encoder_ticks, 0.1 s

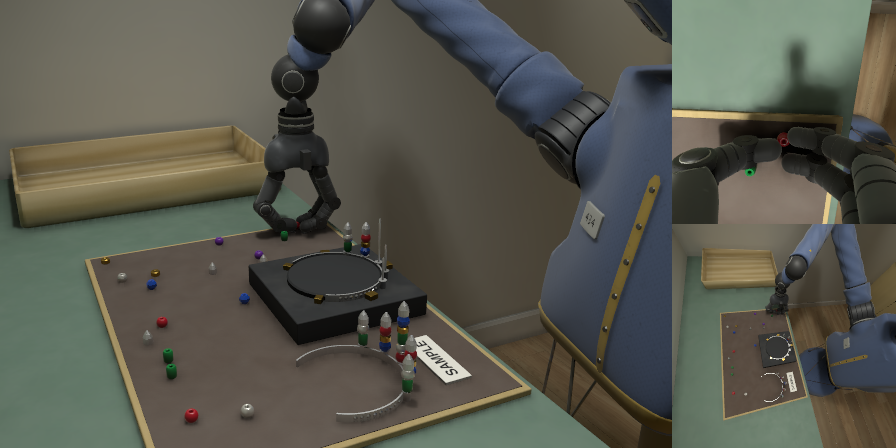R joints 142 47 -128 129 -71 28 -27, 581 -274 793, 0 1 -100, -98 -20 0, 2, tips 0 -14 158, 15 13 160, -15 9 159. Torso joints 336. Base. Camera 767 856 1262, -20 -91 -37, -98 22 0
3661,2583,593,3515,1235,2361,1746,2,0,-14,158,15,13,160,-15,9,159,336,0,0,2048

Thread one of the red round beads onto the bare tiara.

3676,2574,612,3511,1224,2389,1754,0,0,-11,156,15,9,159,-15,7,158,336,0,0,2048
